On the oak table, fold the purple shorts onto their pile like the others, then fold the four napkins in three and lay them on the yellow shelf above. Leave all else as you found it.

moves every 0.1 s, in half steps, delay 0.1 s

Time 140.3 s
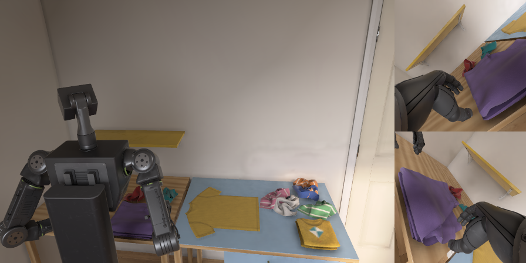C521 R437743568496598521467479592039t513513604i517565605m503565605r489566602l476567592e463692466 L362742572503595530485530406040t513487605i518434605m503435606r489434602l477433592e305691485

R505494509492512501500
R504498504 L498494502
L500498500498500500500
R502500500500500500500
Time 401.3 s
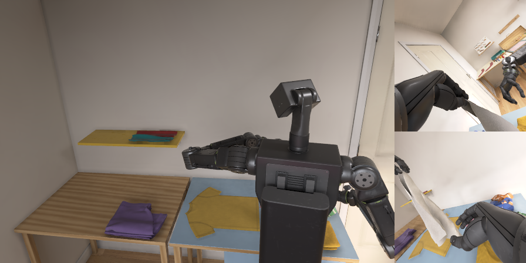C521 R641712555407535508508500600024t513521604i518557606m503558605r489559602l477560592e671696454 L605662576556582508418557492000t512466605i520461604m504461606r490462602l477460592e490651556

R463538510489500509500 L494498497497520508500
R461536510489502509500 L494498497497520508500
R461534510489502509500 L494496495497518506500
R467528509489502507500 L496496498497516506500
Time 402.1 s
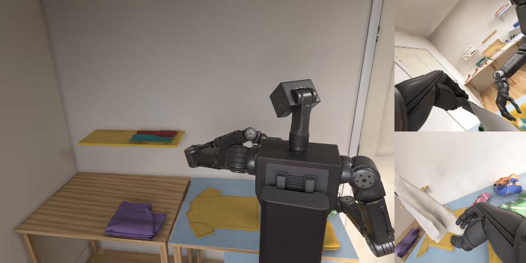C521 R629723559404526504508513599024t513521604i518557606m503558605r489559602l477560592e664699460 L603661576550586495414550508000t512466605i520461604m504461606r490462602l477460592e493650558

hold
L500498496
hold
hold
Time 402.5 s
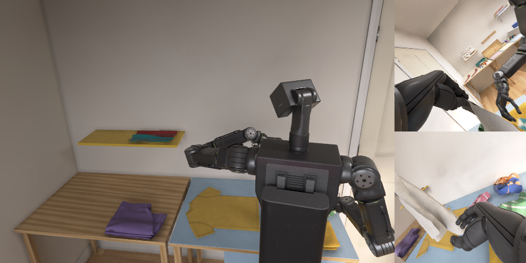C521 R629723559404526504508513599024t513521604i518557606m503558605r489559602l477560592e663699460 L603661576550586495414550509000t512466605i520461604m504461606r490462602l477460592e493650558

L500500498
R502500496 L502502498
hold
hold
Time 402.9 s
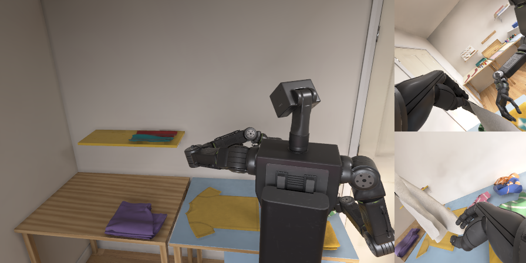C521 R629723559404526504508513599024t513521604i518557606m503558605r489559602l477560592e663699460 L603662576550586495414550509000t512466605i520461604m504461606r490462602l477460592e493650558

hold
hold
hold
hold
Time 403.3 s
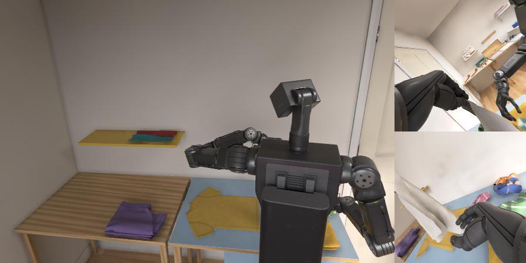C521 R629723559404526505508513599024t513521604i518557606m503558605r489559602l477560592e664699460 L603662576550586495414550509000t512466605i520461604m504461606r490462602l477460592e493651558

hold
hold
R494496501
R485494507500498500500
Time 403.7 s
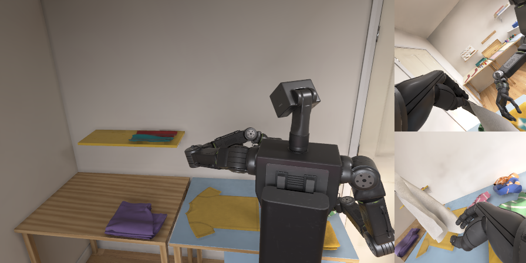C521 R629723559404526504508513599024t513521604i518557606m503558605r489559602l477560592e664699460 L603662576550586495414550509000t512466605i520461604m504461606r490462602l477460592e493651558

R473492511500494500500
R466492515500492500500
R460494516500492500500
R460494516500492500500
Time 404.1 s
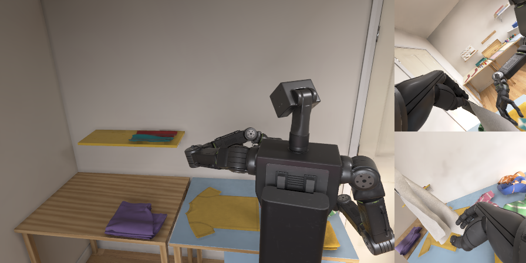C521 R625722561403526501505514599024t513521604i518557606m503558605r489559602l477560592e663700463 L603662576550586495414550509000t512466605i520461604m504461606r490462602l477460592e493651558

R460496514500492500500
R463496512500492500500
R461498510500494500500
R461498506500494500500
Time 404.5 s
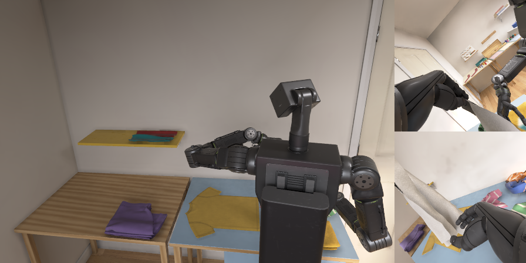C521 R617722564403526496500514599024t513521604i518557606m503558605r489559602l477560592e661700467 L603662576550586495414550509000t512466605i520461604m504461606r490462602l477460592e493651558

R460502502
R458504496502496500500
R464504494
R473504493500498500500
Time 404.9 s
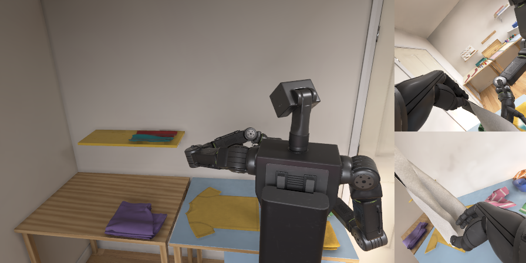C521 R610722564404526494497513599024t513521604i518557606m503558605r489559602l477560592e658701469 L603662576550586495414550509000t512466605i520461604m504461606r490462602l477460592e493651558

R484502494
hold
hold
hold
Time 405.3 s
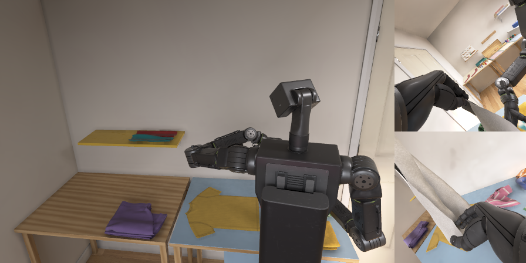C521 R607723564404526493497514599024t513521604i518557606m503558605r489559602l477560592e656701469 L603662576550586495414550509000t512466605i520461604m504461606r490462602l477460592e493651558

hold
hold
hold
hold
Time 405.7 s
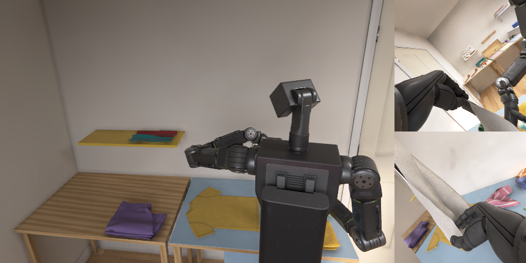C521 R608723564404526493497514599024t513521604i518557606m503558605r489559602l477560592e656701469 L603662576550586495414550509000t512466605i520461604m504461606r490462602l477460592e493651558

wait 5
R498498496t500503500i500494499m500496500r500496500l500496500
Rm500495500
R496496496t500503501i500494500m500495500r500496500l500495499
R496496496t500503500m500496500r500496500l500495499
R494496495t500503500m500497500r500496500
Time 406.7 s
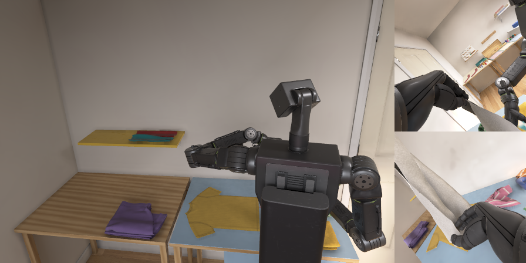C521 R607722564404526493497514599016t513524604i518552605m503553605r489555602l477556592e656701469 L603662576550586495414550509000t512466605i520461604m504461606r490462602l477460592e493651558

R497496494i500498500m500499500r500494500l500495500
R497496494502500500500t500506498i500496498m500499499r500493500l500494500
Rt500501500i500499500m500500501r500499500l500500501
Rt500504499i500497499m500499500r500496500l500497500
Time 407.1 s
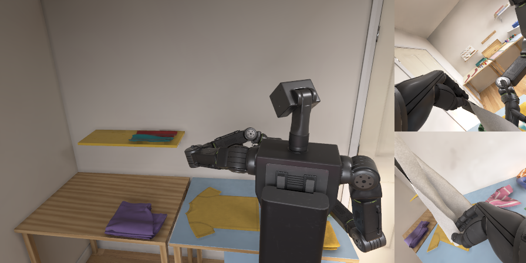C521 R606722563404526493497514599009t513528604i518548605m503550605r489548602l477549591e656702469 L603662576550586495414550509000t512466605i520461604m504461606r490462602l477460592e493651558

R498498498t501508498i500496499m500497499l500497500
Rt500500501i500502501m500500499r500503500l500502500
Ri500504501m500501500l500505500
Rt499495502i500504501
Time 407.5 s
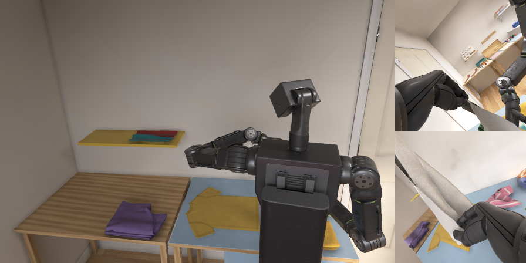C521 R606722563404526493497513599002t513533603i518546605m503549604r489546602l476548592e656702468 L603662576550586495414550509000t512466605i520461604m504461606r490462602l477460592e493651558

hold
Rt500499500
hold
hold
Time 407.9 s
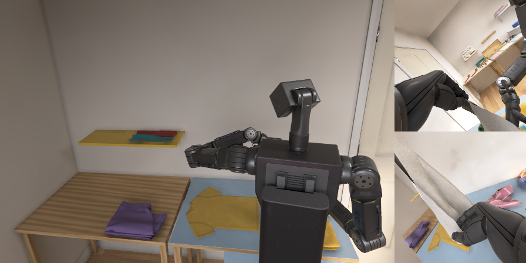C521 R606722563404526493497513599009t513528605i518550605m503550605r489550602l476552592e656702468 L603662576550586495414550509000t512466605i520461604m504461606r490462602l477460592e493651558

hold
R498498498t500501500i500498500r500499500l501498500
R496498498t500505500i500494500m500496501r500495500l501495500
Rl500495500
Rt500505500i500494499m500495500r501495500l500495500
Rt500505500i500494499m500494500r501495500l500495500
Rt500506500i500494499m500494500r500495500l500495500
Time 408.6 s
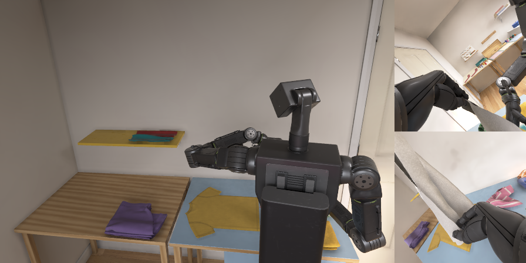C521 R605722563404526493497513599001t513532605i518545606m503547606r489546602l477548592e656702469 L603662576550586495414550509000t512466605i520461604m504461606r490462602l477460592e493651558

Rt500507499i500493498m500493499r500495500l500495500
Rt500508497i499495498m500496498r500496500l500496500
Rt501515495i498492497m501495497
Rt502522493i498489496m501494497
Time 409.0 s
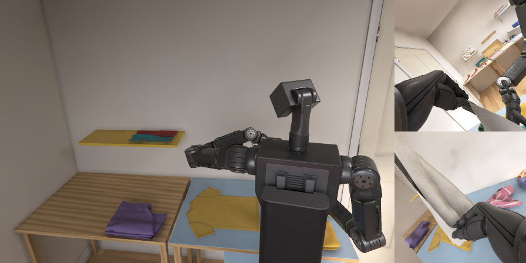C521 R605722563404526493497513599000t512531606i519543606m503543607r490539602l476541592e656702468 L603662576550586495414550509000t512466605i520461604m504461606r490462602l477460592e493651558

Rt502524492m501493497
Ri499489496
hold
hold
hold
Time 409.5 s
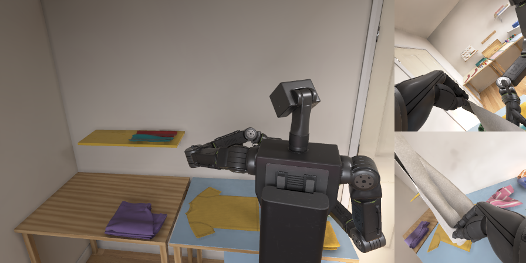C521 R605722563404526493497513599000t511531606i516543606m503544607r490538602l477540592e656702468 L603662576550586495414550509000t512466605i520461604m504461606r490462602l477460592e493651558

hold
R504496496502500498500 L498498500500498500500
R511492495503502494500 L496498502500494500500e490492497
R519486494505506488500 L491496505500490498500e486488495
R525482492507510487500 L489496507498486496500
R529476491512512483500 L487496511498482496500
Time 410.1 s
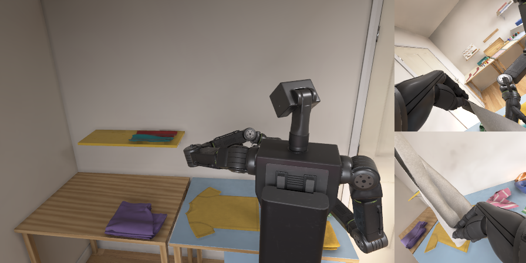C521 R608720563405530496499511599000t511531606i516543606m503544607r490538602l477540592e657701467 L602662577551586497414551505000t512466605i520461604m504461606r490462602l477460592e492649558

R533472491512514481500 L484496515498480496500
R533468491514514481500 L484496515500480496500
R533468493512514481500 L484496517501480494500
R531466495512514481500 L484496515501478494500
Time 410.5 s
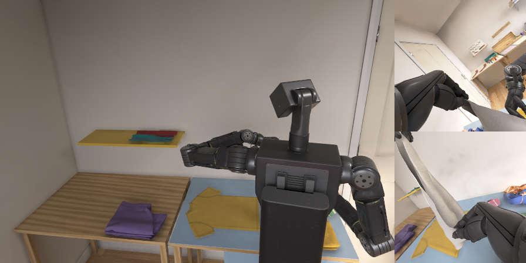C521 R613716562409541506509503600000t512532606i516543606m503544607r490538602l477540592e660700462 L600661580553585502416553495000t512466605i520461604m504461606r490462602l477460592e488648555

R529464495512514481500 L484496515499478494500
R526462497514514481500 L484496515498478496500
R526460497514514481500 L484496515498480496500
R526458499512514479500 L484496515499480494500
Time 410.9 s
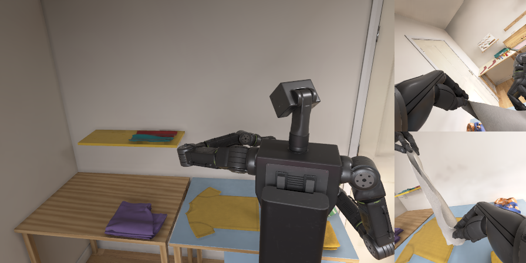C521 R618711562414549516516496599000t512532606i516543606m503544607r490538602l477540592e662700458 L597661583555583508418556485000t512466605i520461604m504461606r490462602l477460592e484646553

R524458500512514479500 L484496515501480494500
R524456500512514481500 L484496515501478494500
R522456500512514481500 L484496515500478496500
R520454502512514481500 L484496515498478496500
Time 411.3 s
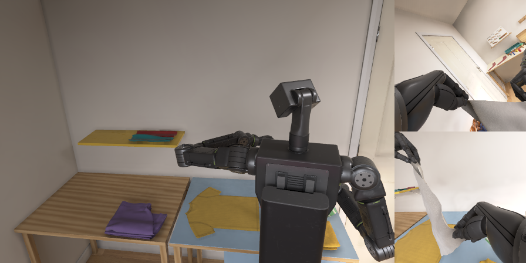C521 R623703563424559528524485596000t512532606i516543606m503544607r490538602l477540592e662700456 L594660587557581516424559473000t512466605i520461604m504461606r490462602l477460592e482645550

R520454504514514479500 L484494515499480494500
R518454504514514479500 L484494515499480494500
R516452506514514481500 L484496515501480494500
R516450506512514481500 L484496515500478496500
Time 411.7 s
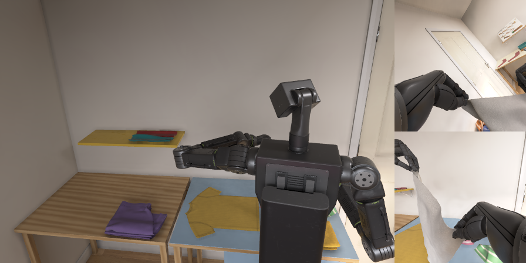C521 R627695564435565540530474592000t512532606i516543606m503544607r490538602l477540592e659701456 L591659590557579522430561463000t512466605i520461604m504461606r490462602l477460592e480646548

R515448508512514481500 L484496515500478496500
R513448507512514479500 L486496515498478496500
R511448509512514479500 L486496515499478494500
R509448509512514479500 L486496515499480494500e499512492
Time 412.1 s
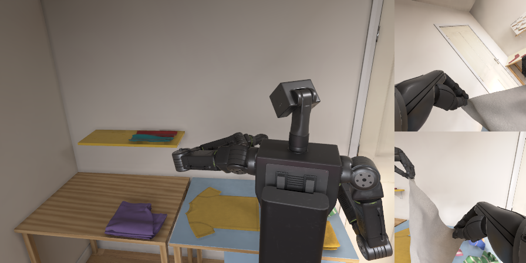C521 R630687566445568548533465588000t512532606i516543606m503544607r490538602l477540592e656702458 L589659593556578528436562455000t512466605i520461604m504461606r490462602l477460592e479648546

R507446511514514481500 L484496515501480494500e499510492
R507444511514514481500 L484496515500480496500
R505444513514514481500e490502539 L486496515500478496500
R505442513512514479500e506498545 L486496515498478496500
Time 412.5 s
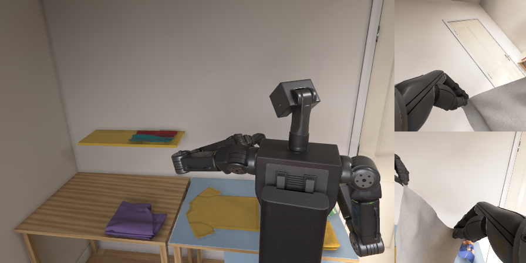C521 R632677569460570559536453581000t512532606i516543606m503544607r490538602l477540592e652703464 L585658597555576535445564446000t512466605i520461604m504461606r490462602l477460592e479650544

R503442514512514479500e519492550 L486494515499478494500
R502442516512514481500e523490553 L486494515501478494500
R498442516514514481500e513490556 L487496513501478494500
R496444516512514481500e513488556 L487496513500480496500
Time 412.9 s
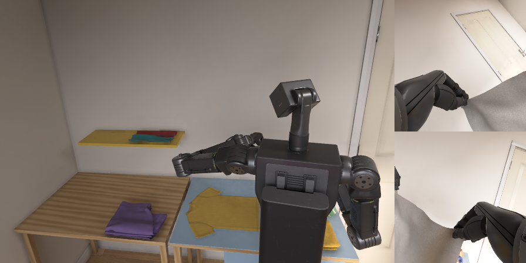C521 R632667572474570567536443574000t512532606i516543606m503544607r490538602l477540592e654702472 L583657601552574542455566439000t512466605i520461604m504461606r490462602l477460592e479654543

R494446516512512483500e515484556 L487496513500482496500
R497456514509510487500e514486546 L491496509500486496500
R499470508507508491500 L495498506500490498500
R500482502 L498498502
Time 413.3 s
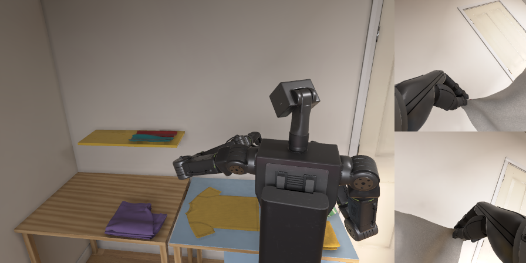C521 R632658576486567573535435567000t512532606i516543606m503544607r490538602l477540592e656699481 L580657603550573547463567435000t512466605i520461604m504461606r490462602l477460592e480657543

R500492498 L500498498500496500500
hold
hold
hold
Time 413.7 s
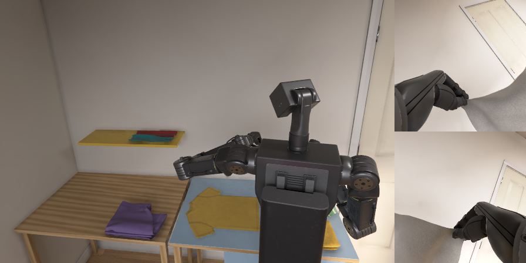C521 R632657576488567574535433566000t512532606i516543606m503544607r490538602l477540592e655699484 L580657604549573548465567434000t512466605i520461604m504461606r490462602l477460592e481658543

hold
hold
hold
L502496496
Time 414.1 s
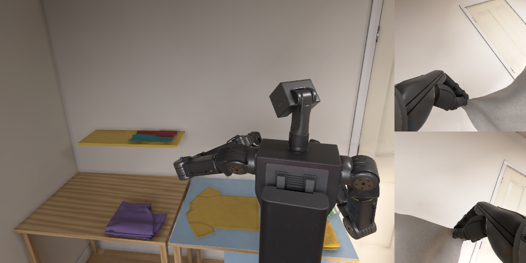C521 R632657576488567574535433566000t512532606i516543606m503544607r490538602l477540592e655699484 L580657604549573548465567434000t512466605i520461604m504461606r490462602l477460592e481658543

hold
hold
hold
hold
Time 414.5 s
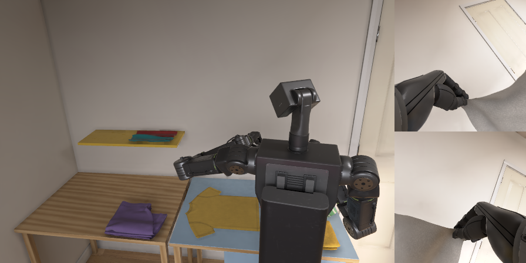C521 R632657576488567574535433566000t512532606i516543606m503544607r490538602l477540592e655699484 L580657604549573548465567434000t512466605i520461604m504461606r490462602l477460592e481658543

hold
hold
hold
hold
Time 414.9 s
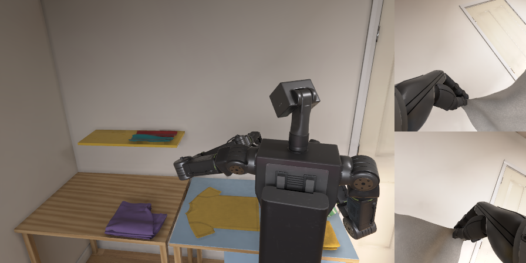C521 R632657576488567574535433566000t512532606i516543606m503544607r490538602l477540592e655699484 L580657604549573548465567434000t512466605i520461604m504461606r490462602l477460592e481658543

hold
hold
hold
hold
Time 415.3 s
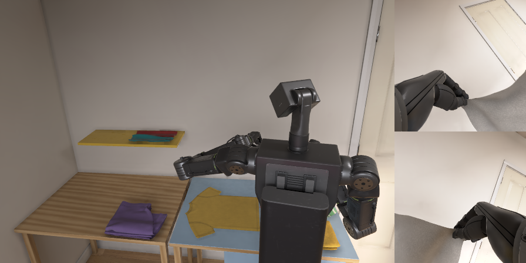C521 R632657576488567574535433566000t512532606i516543606m503544607r490538602l477540592e655699484 L580657604549573548465567434000t512466605i520461604m504461606r490462602l477460592e481658543

hold
hold
hold
hold
hold
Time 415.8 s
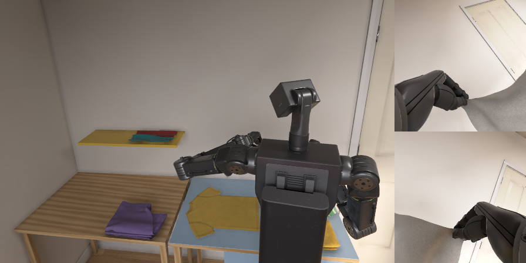C521 R632657576488567574535433566000t512532606i516543606m503544607r490538602l477540592e655699484 L580657604549573548465567434000t512466605i520461604m504461606r490462602l477460592e481658543

hold
hold
hold
Le507522495
L503498494e521552488
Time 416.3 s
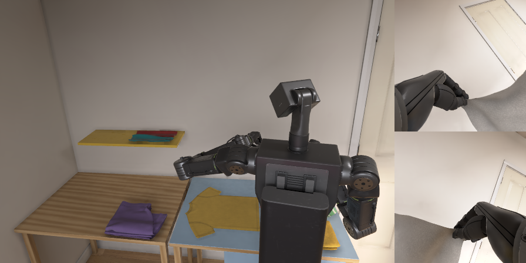C521 R632657576488567574535433566000t512532606i516543606m503544607r490538602l477540592e655699484 L580657604549573548465567434000t512466605i520461604m504461606r490462602l477460592e481658543

Le538580480
L502498496500500500500e553596473
Le567602468
Le580602468
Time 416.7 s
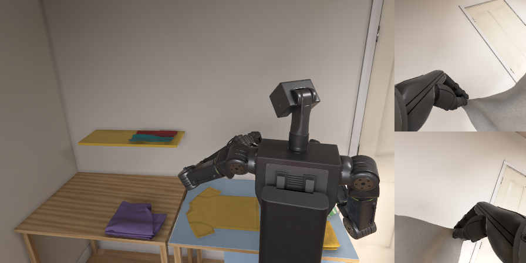C521 R632657576488567574535433566000t512532606i516543606m503544607r490538602l477540592e655699484 L580656603549573548465567434000t512466605i520461604m504461606r490462602l477460592e486669540

Le592600465
Le602592466
Le583564474
hold
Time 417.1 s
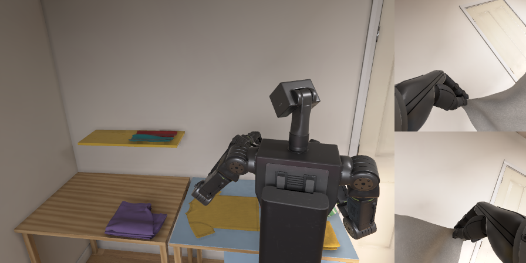C521 R632657576488567574535433566000t512532606i516543606m503544607r490538602l477540592e655699484 L580656604549573548465567434000t512466605i520461604m504461606r490462602l477460592e501686534

hold
hold
hold
hold
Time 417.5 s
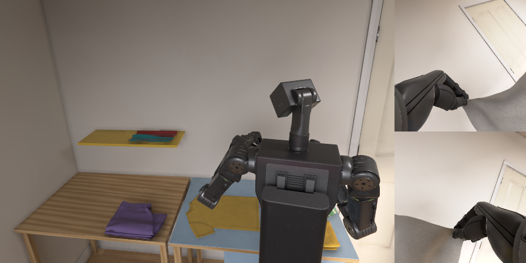C521 R632657576488567574535433566000t512532606i516543606m503544607r490538602l477540592e655699484 L580657604549573548465567434000t512466605i520461604m504461606r490462602l477460592e507690532

hold
hold
hold
B500502500
B500505501
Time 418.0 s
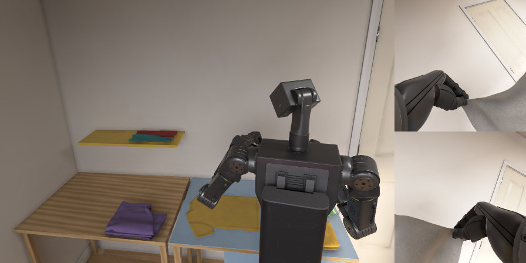C521 R632657576488567574535433566000t512532606i516543606m503544607r490538602l477540592e655699484 L580657604549573548465567434000t512466605i520461604m504461606r490462602l477460592e507690532

B499509502
R496498500 L496500498 B499513503
B499518503
B499522504
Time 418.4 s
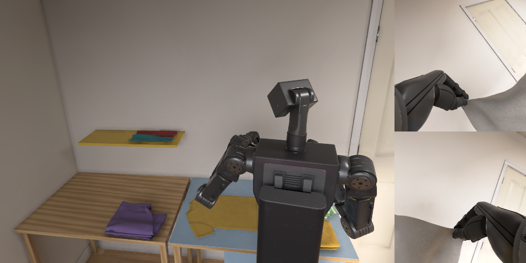C521 R628657577487566574535434566000t512532606i516543606m503544607r490538602l477540592e652699485 L577657604548573548465567434000t512466605i520461604m504461606r490462602l477460592e503690533

B499526505
B498530506
B498534507
B498538507
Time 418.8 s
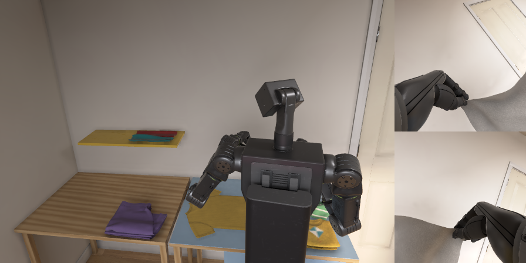C521 R616657581486567573534434567000t512532606i516543606m503544607r490538602l477540592e641699489 L564657608548573549466567433000t512466605i520461604m504461606r490462602l477460592e491690535

B497541508
B497544509
B497547509
B497550510
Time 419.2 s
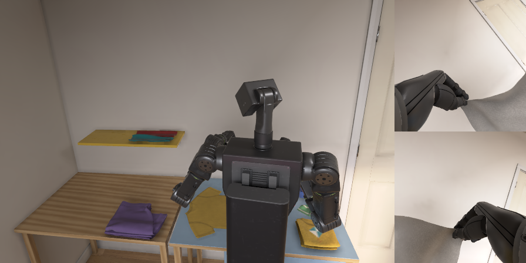C521 R599657586485567573532434567000t512532606i516543606m503544607r490538602l477540592e623699496 L546657611547573550468567433000t512466605i520461604m504461606r490462602l477460592e473690538

B497553511
B497556511
B496558511
B496560512
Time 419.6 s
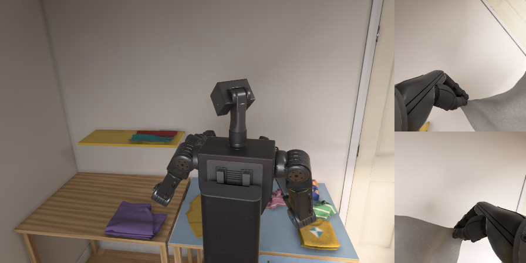C521 R574657593482566573530433568000t512532606i516543606m503544607r490538602l477540592e600699503 L520657616545573551470567432000t512466605i520461604m504461606r490462602l477460592e449690541

B496562512
B496564512
B496565513
B496566513
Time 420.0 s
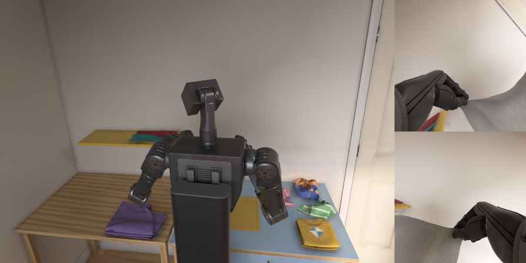C521 R540657601479567572527433569000t512532606i516543606m503544607r490538602l477540592e573699511 L485657622543573553473567431000t512466605i520461604m504461606r490462602l477460592e420690543

B495567513
B495568513
B496568513
B496568513
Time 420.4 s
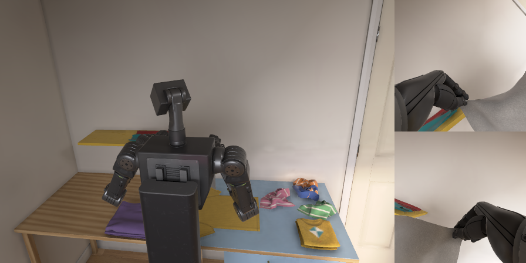C521 R506657607477567571525433571000t512532606i516543606m503544607r490538602l477540592e543699519 L451657626541573555476567429000t512466605i520461604m504461606r490462602l477460592e389690544

B495568513
B495567513
B496566513
B496565513
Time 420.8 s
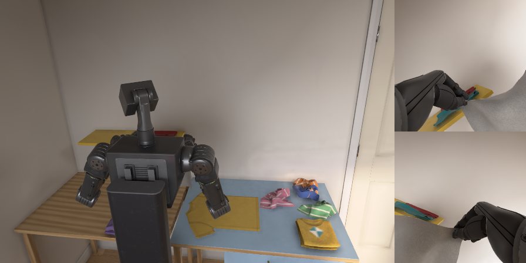C521 R472657612474567570522433571000t512532606i516543606m503544607r490538602l477540592e513699525 L416657629539573556478567429000t512466605i520461604m504461606r490462602l477460592e357690545

B496564513
B496562512
B496561512
B496559512
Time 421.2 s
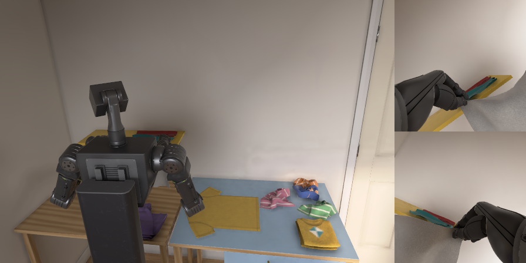C521 R439657615471567569519433572000t512532606i516543606m503544607r490538602l477540592e483699531 L383657630537573558481567428000t512466605i520461604m504461606r490462602l477460592e328690544

B496556511
B497553510
B497551510
B497548509
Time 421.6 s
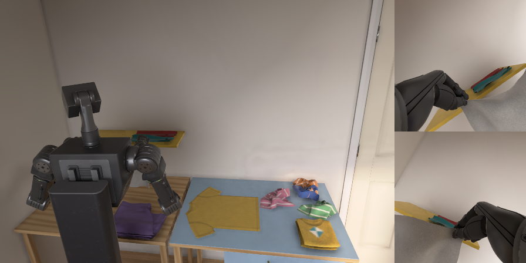C521 R410657617469567568516433573000t512532606i516543606m503544607r490538602l477540592e458699534 L353657630535573559484567427000t512466605i520461604m504461606r490462602l477460592e301690542

B497545509
B498542508
B498538507
B498534507
